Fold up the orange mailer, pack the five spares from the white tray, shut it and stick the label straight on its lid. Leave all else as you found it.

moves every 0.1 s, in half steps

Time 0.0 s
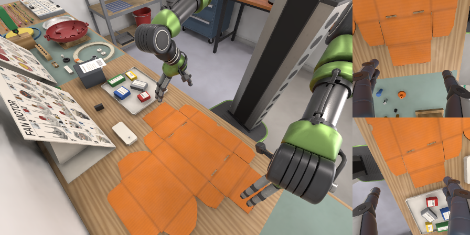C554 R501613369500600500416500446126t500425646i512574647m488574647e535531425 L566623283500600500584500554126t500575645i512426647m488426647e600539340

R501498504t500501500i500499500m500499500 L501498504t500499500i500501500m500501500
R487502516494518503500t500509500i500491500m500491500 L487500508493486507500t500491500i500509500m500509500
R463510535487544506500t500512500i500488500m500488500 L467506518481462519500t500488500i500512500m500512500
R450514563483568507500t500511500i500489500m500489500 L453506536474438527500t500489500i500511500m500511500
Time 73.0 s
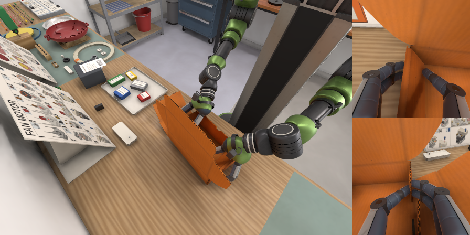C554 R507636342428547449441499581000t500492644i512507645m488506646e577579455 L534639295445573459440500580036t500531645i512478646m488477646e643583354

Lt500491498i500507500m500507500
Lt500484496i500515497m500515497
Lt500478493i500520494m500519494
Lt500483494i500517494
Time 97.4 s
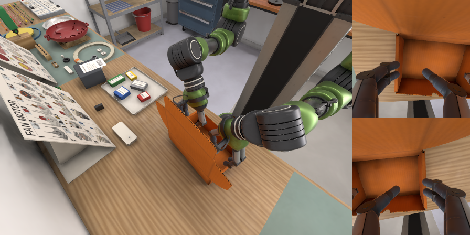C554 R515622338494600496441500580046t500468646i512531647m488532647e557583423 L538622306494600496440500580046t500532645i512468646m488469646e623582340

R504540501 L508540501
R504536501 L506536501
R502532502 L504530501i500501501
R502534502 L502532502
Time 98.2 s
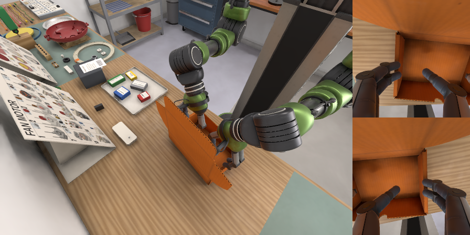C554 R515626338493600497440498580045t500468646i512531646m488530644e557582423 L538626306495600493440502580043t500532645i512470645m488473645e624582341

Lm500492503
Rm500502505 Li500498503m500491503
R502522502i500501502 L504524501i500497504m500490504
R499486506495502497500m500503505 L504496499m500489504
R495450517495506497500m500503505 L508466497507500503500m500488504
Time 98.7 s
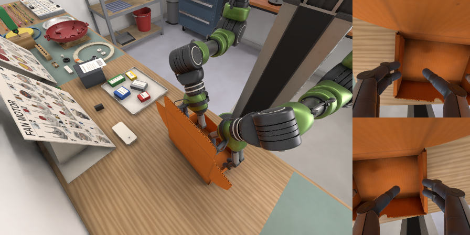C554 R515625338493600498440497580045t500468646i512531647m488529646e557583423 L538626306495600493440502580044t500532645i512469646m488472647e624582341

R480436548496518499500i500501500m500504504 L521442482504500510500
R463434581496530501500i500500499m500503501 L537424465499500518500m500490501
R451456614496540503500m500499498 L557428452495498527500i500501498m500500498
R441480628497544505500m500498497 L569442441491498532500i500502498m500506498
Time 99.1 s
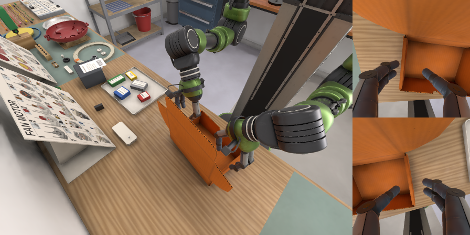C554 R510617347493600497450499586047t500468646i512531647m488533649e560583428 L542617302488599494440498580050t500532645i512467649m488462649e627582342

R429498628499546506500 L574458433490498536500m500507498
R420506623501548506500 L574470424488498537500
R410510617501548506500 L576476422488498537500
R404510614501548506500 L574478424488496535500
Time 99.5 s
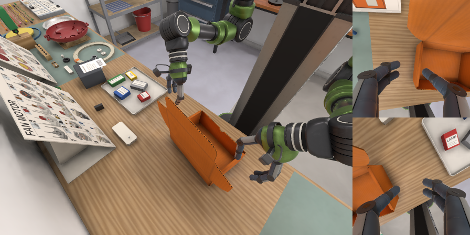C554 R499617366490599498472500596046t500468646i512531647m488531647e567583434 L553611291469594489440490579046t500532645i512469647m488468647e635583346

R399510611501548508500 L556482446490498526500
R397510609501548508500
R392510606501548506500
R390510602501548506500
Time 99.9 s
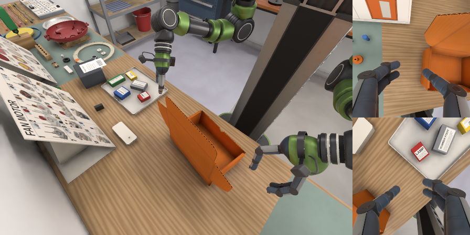C554 R483618383487599500497499600046t500468646i512531647m488531647e567583433 L559609284459590485441486579046t500532645i512469647m488468647e637583349

R387510598501548506500 L502500500
R387510598501548506500
R387510598501548506500
R393508596501546508500
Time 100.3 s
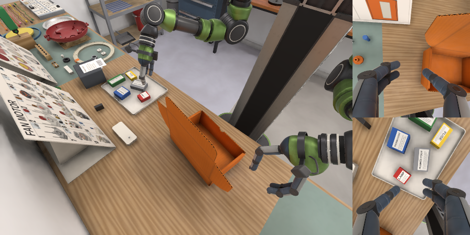C554 R468620395486599503519500598046t500468646i512531647m488531647e561583431 L559609284459590485441486579046t500532645i512469647m488468647e637583349

R419504571501534506500 L502500502
R453502543
hold
hold
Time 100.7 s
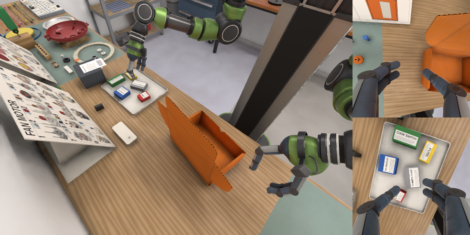C554 R456621406484599506536500593046t500468646i512531647m488531647e555583430 L559609284459590484441487579046t500532645i512469647m488468647e637583349

hold
hold
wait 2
L502498502
hold
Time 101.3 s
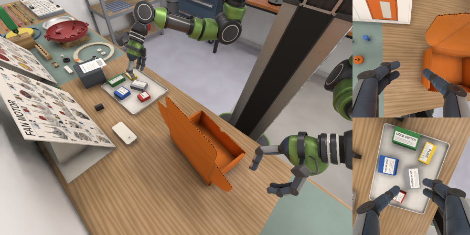C554 R456621406484599506536500593046t500468646i512531647m488531647e555583430 L559609284459590484441487579046t500532645i512469647m488468647e637583349

hold
hold
R499520504t500496500i500503500m500504500
R497542507500498500500t500488500i500512500m500512500
R495562507t500486500i500513500m500513500
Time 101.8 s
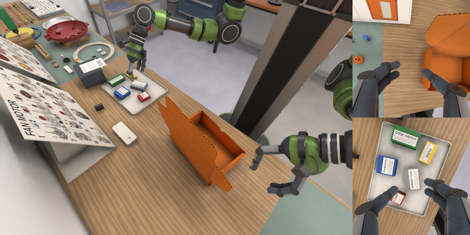C554 R456623406484599506536500593054t500464646i512535647m488535647e555583430 L560609284459590485441487579046t500532645i512469647m488468647e637583349

R495570507
R497574507
R501574504
R502570502
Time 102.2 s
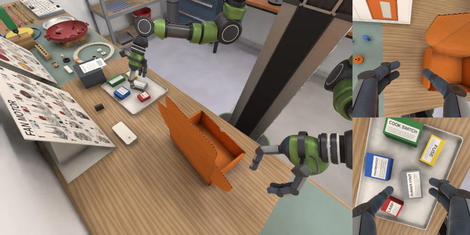C554 R455635407484599506535500594074t500454646i512544647m488544647e556583431 L559609284459590484441487579046t500532645i512469647m488468647e637583349

R502560502m500501500
R502540502
hold
hold
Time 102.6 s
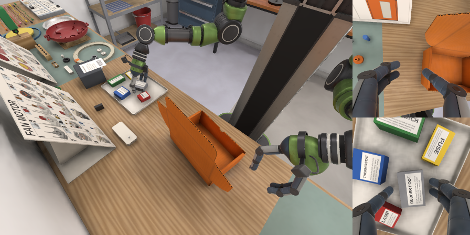C554 R455642407484599506535500594074t500454646i512545647m488545647e556583431 L559609284459590484441487579046t500532645i512469647m488468647e637583349

R502502500
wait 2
Rt500503500i500496500m500496500
Rt500504500i500495500m500495500
Rt500504500i500495500
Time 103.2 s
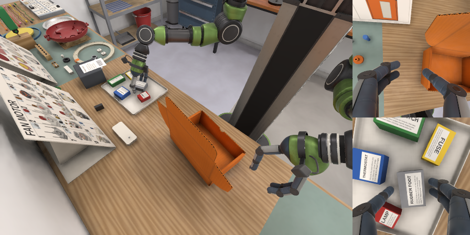C554 R455642407484599506535500594070t500456646i512542647m488544647e556583431 L560609284459590484441487579046t500532645i512469647m488468647e637583349

Rt500504500i500495500m500495500
Rt500504500i500495500m500495500
Rt500505500i500495500m500495500
Rt500505500i500495500m500495500
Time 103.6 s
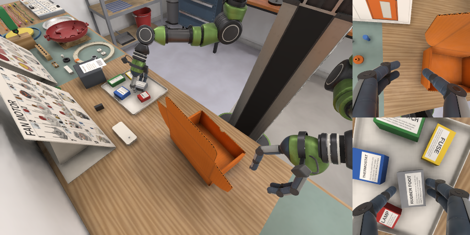C554 R455642407484599506535500594061t500460646i512537647m488539646e556583431 L560609284459590485441487579046t500532645i512469647m488468647e637583349

Rt500505500i500495500m500495500
Rt500505500i500495500m500495500
Rt500505500i500495500m500495500
Rt500506500i500495500m500495500
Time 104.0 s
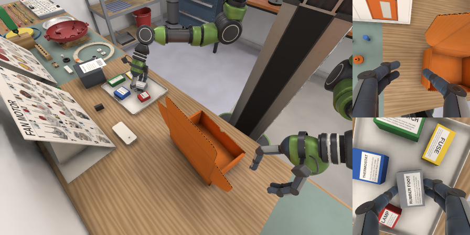C554 R455642407484599506535500594050t500466646i512532647m488535646e556583431 L560609284459590484441487579046t500532645i512469647m488468647e637583349

Rt500501500i500499500m500495500
R500494502m500495500
R500470502m500495500
R506440497500498500500t500504499i500497499m500499500
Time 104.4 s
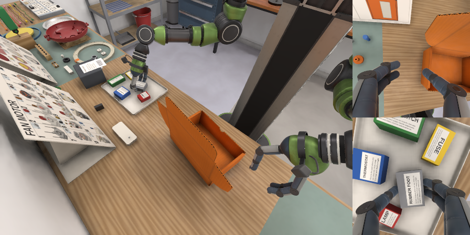C554 R455641407484599506535500594048t500466646i512531647m488531647e556583431 L560609284459590484441487579046t500532645i512469647m488468647e637583349

R524404474500496500500t500512497i500492498m500495499
R545388452500492500500t500518495i500488497m500491498
R545408452t500518495i500487497m500488497
Ri500486497m500487497
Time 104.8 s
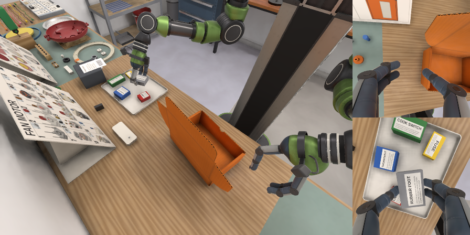C554 R458629403484598506533500594045t500469645i512531647m488531647e559583431 L559609284459590484441487579046t500532645i512469647m488468647e637583349

hold
Rm500487497
hold
hold
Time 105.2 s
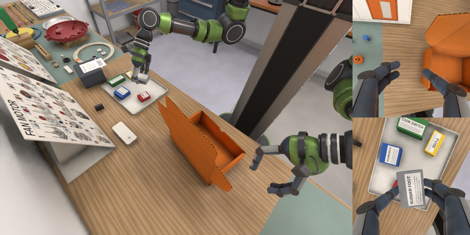C554 R461624400484599506532500595044t500470645i512531647m488531647e559583431 L559609284459590485441487579046t500532645i512469647m488468647e637583349

R538492473
R576486446
R608482423500488500500
R621480414500474500500
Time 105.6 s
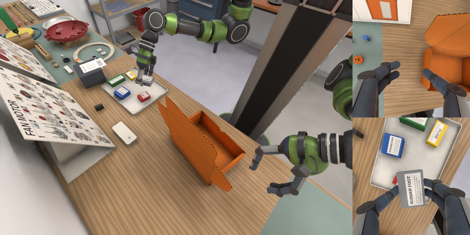C554 R469623394484599506531500595044t500470645i512531647m488531647e565583432 L559609284459590484441487579046t500532645i512469647m488468647e637583349

R625480410500468500500
R624482408498470500500
R622484404498474500500
R619484402498478498500
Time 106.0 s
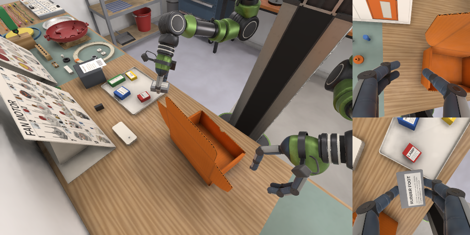C554 R487620380482598503516499599044t500470645i512531647m488531646e574582437 L560609284459590484441487579046t500532645i512469647m488468647e637583349

R616486397498480498500
R611486392500482498500
R606490384500484498500
R599490380498486498500
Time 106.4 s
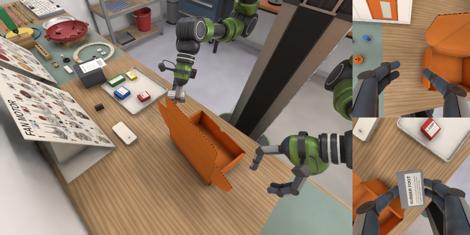C554 R504618364482598502506499600044t500470645i512531647m488531646e573582442 L560609284459590484441487579046t500532645i512469647m488468647e637583349

R594494374498490498500
R588494371498490500500
R585496366
R580498365498492500500
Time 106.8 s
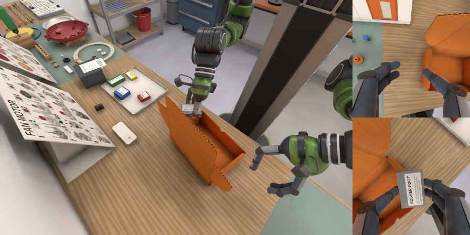C554 R517617345482598501501499600044t500470645i512531647m488531646e566583437 L560609284459590484441487579046t500532645i512469647m488468647e637583349

R578506363498494498500
R574516366498494498500
R570538374
R562562388498496498500
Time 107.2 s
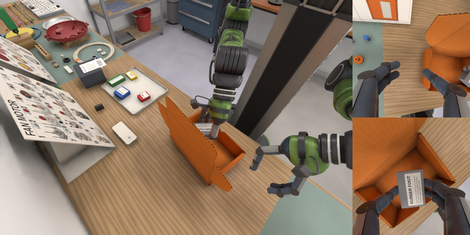C554 R529620324482598500498499600044t500470645i512531647m488531646e561583423 L560609284459590484441487579046t500532645i512469647m488468647e637583349

R543594422
R525616455
R511608484498498500500
R504582499 L501498504
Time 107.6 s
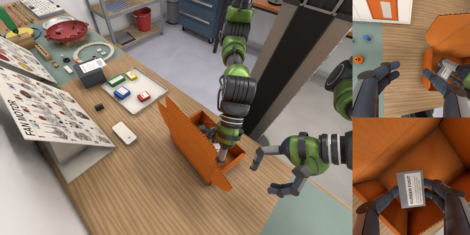C554 R534635314483599500497499600044t500470645i512531647m488531646e560582416 L560609284459590485441486579046t500532645i512469647m488468647e637583349

R501552504
R499534504
hold
R500510502
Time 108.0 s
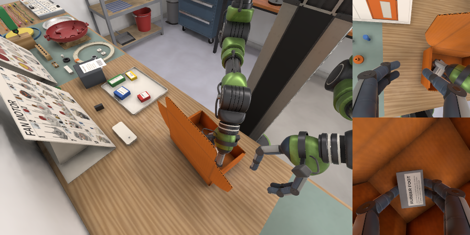C554 R534642314483598499496500600044t500470645i512531647m488531646e560582417 L560609284459590485441487579046t500532645i512469647m488468647e637583349

hold
hold
Rt500515497i500485497m500486497
hold
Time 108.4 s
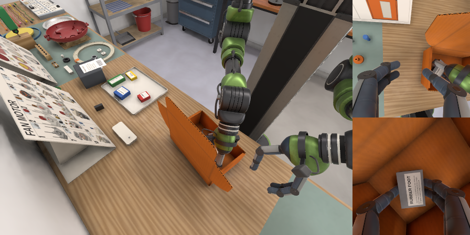C554 R534642314483598499496500600044t500470645i512530647m488531646e560582417 L560609284459590485441486579046t500532645i512469647m488468647e637583349

Rt500512498i500489498m500490498
Rt500504499i500497499m500497499
Rt500500499i500501500m500501500
Rt500498499i500503500m500503500
Rt500498500i500504500m500504500
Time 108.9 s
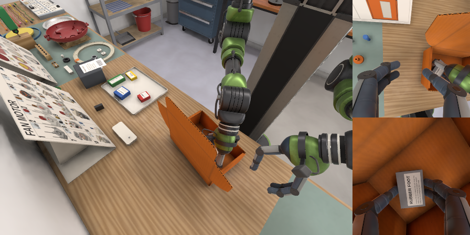C554 R534642314483598499496500600049t500467645i512532647m488532646e560582417 L560609284459590485441486579046t500532645i512469647m488468647e637583349

Rt500497500i500504500m500505500
Rt500491501i500508500m500510501
Rm500511501
Rm500511501
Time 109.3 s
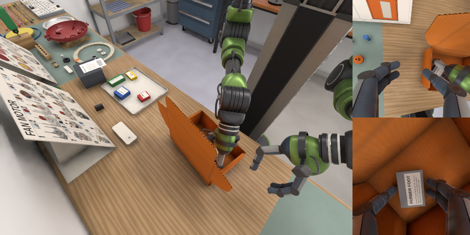C554 R534642314483598499496500600063t500459646i512539647m488539646e560582417 L560609284459590485441486579046t500532645i512469647m488468647e637583349

Rt500498500m500509500
R500494502500500500500m500508500
R500456502
R499410504m500503500
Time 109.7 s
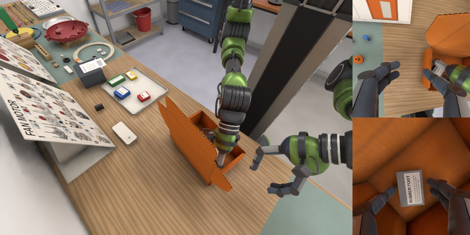C554 R534641314483598500496500600069t500458646i512540647m488547647e560582417 L560609284459590485441486579046t500532645i512469647m488468647e637583349

R493376515500498500500m500496500
R481366534500494500500m500494500
R464388565500486500500
R447416592500478500500
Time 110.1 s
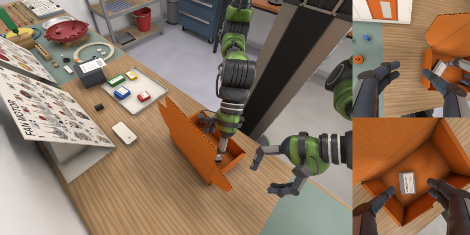C554 R531621319483598498493500600066t500458646i512540647m488542647e560582419 L560609284459590485441486579046t500532645i512469647m488468647e637583349

R434448615500474500500
R426468626500470500500m500499500
R425484633500470500500
R423494633502468500500
